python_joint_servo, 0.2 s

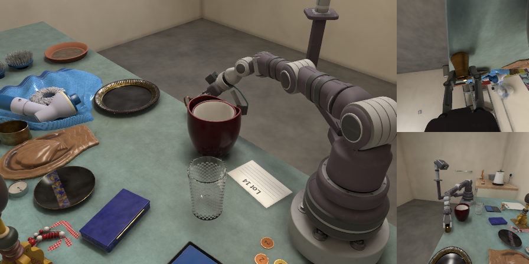R joints 69 89 -4 25 -36 24 -16, 276 -387 45, 65 -29 -71, 41 91 0, 30. Camera 231 424 550, 4 -80 -60, -100 -4 -1
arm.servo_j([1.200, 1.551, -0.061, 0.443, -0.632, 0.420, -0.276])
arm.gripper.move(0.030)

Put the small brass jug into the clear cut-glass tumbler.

arm.gripper.move(0.019)
